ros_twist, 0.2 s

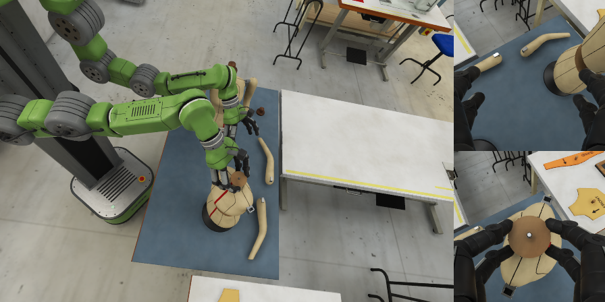R 750 146 447, 64 3 -77, 5 -100 0, 35, tips 19 -25 145, 18 26 145, -18 27 145, -18 -28 145. L 669 344 325, 64 -16 -76, -13 -99 10, 118, tips 18 67 147, 18 -67 147, -18 -67 146, -18 67 147. Base. Camera 789 -114 1049, -17 46 -87, 80 58 15

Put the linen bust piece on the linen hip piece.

right_twist: {linear: {x: -0.004, y: 0.003, z: -0.022}, angular: {x: 0.00, y: 0.05, z: 0.00}}
right_gripper: {position: 0.021}
right_thumb: {thumb_x: 0.000, thumb_y: 0.000, thumb_z: 0.000}
right_index: {index_x: 0.000, index_y: 0.000, index_z: 0.000}
right_middle: {middle_x: 0.000, middle_y: 0.000, middle_z: 0.000}
right_ring: {ring_x: 0.000, ring_y: 0.000, ring_z: 0.000}
left_twist: {linear: {x: 0.000, y: 0.000, z: 0.000}, angular: {x: 0.00, y: 0.00, z: 0.00}}
left_gripper: {position: 0.118}
left_thumb: {thumb_x: 0.000, thumb_y: 0.000, thumb_z: 0.000}
left_index: {index_x: 0.000, index_y: 0.000, index_z: 0.000}
left_middle: {middle_x: 0.000, middle_y: 0.000, middle_z: 0.000}
left_ring: {ring_x: 0.000, ring_y: 0.000, ring_z: 0.000}
cmd_vel: {linear: {x: 0.000, y: 0.000}, angular: {z: 0.00}}
